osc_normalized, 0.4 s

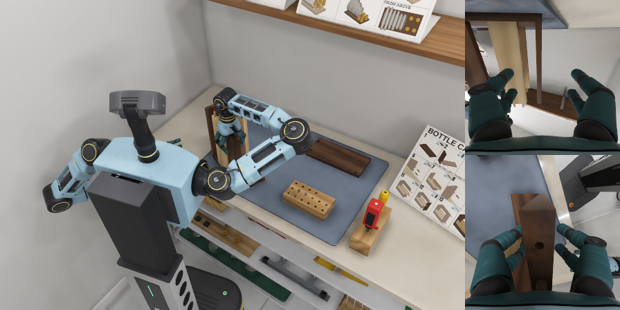R 353 -140 222, 0 0 -100, -79 61 0, 42, tips 18 -29 131, 19 29 131, -19 29 131, -19 -29 131. L 362 90 118, 81 -59 0, 59 81 0, 86, tips 19 51 131, 19 -51 131, -19 -51 131, -19 51 131. Base. Camera -655 -645 1291, 63 32 -71, 37 -92 -8

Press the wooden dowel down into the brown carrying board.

[-0.003, 0.002, -0.065, 0.000, 0.000, 0.000, 0.25, 0.000, 0.000, 0.000, 0.000, 0.000, 0.000, 0.000, 0.000, 0.000, 0.000, 0.000, 0.000, -0.005, 0.001, 0.002, 0.000, 0.000, 0.000, -0.55, 0.000, 0.000, 0.000, 0.000, 0.000, 0.000, 0.000, 0.000, 0.000, 0.000, 0.000, 0.000, 0.000, 0.000, 0.000]
